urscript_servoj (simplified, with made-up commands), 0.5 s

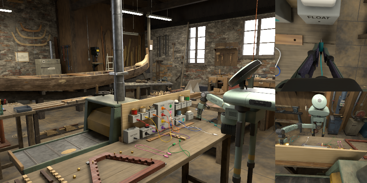R joints 78 95 -75 67 92 -93 -12, 724 -436 69, 23 1 -97, 3 -100 -1, 13. Torso joints 588. Base. Camera -389 1554 698, 71 -69 -16, -70 -72 -2
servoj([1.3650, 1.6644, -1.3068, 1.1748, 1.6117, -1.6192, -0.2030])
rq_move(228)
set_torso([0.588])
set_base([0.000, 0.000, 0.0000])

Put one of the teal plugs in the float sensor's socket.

servoj([1.2794, 1.6550, -1.3198, 1.1104, 1.5695, -1.5944, -0.1398])
rq_move(239)
